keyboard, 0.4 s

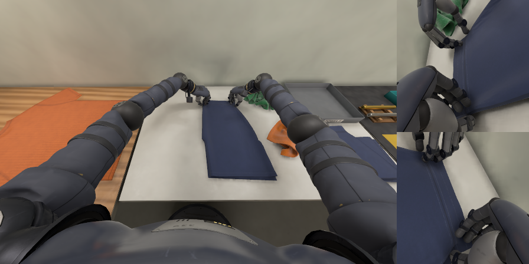R 213 545 604, 0 100 1, -65 -1 76, 19, tips 15 29 124, 21 63 125, 3 64 125, -12 65 122, -28 67 109. L 29 545 606, 6 98 19, -96 10 -25, 13, tips 15 -33 124, 21 -61 126, 4 -61 126, -13 -61 122, -28 -62 109. Base. Head 6 54. Camera 563, 0 81 59, 100 0 0

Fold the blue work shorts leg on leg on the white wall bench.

R> a1 f4 z2 index 0 1 0 L> f1 z2 index 0 0 -1
